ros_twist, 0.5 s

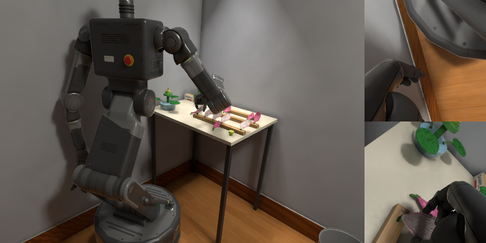R 404 -241 815, 8 -4 -100, 42 91 0, 23, tips 15 21 124, 15 74 125, 6 44 68, -10 40 61, -21 40 55. L -154 288 415, -67 10 -73, -74 -3 67, 96, tips 15 12 123, 21 -106 124, 4 -106 125, -13 -107 122, -28 -104 102. Base. Camera -910 -615 1256, 87 33 -36, 37 -93 3

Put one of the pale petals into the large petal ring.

right_twist: {linear: {x: 0.031, y: 0.076, z: 0.113}, angular: {x: -0.01, y: -0.02, z: -0.29}}
right_gripper: {position: 0.008}
right_thumb: {thumb_x: 0.000, thumb_y: 0.000, thumb_z: 0.000}
right_index: {index_x: 0.000, index_y: 0.000, index_z: 0.000}
right_middle: {middle_x: 0.000, middle_y: 0.000, middle_z: -0.006}
right_ring: {ring_x: 0.000, ring_y: 0.002, ring_z: -0.005}
right_little: {little_x: -0.001, little_y: 0.001, little_z: -0.004}
left_twist: {linear: {x: 0.000, y: 0.000, z: 0.000}, angular: {x: 0.00, y: 0.00, z: 0.00}}
left_gripper: {position: 0.096}
left_thumb: {thumb_x: 0.000, thumb_y: 0.000, thumb_z: 0.000}
left_index: {index_x: 0.000, index_y: 0.000, index_z: 0.000}
left_middle: {middle_x: 0.000, middle_y: 0.000, middle_z: 0.000}
left_ring: {ring_x: 0.000, ring_y: 0.000, ring_z: 0.000}
left_little: {little_x: 0.000, little_y: 0.000, little_z: 0.000}
cmd_vel: {linear: {x: 0.000, y: 0.000}, angular: {z: 0.000}}
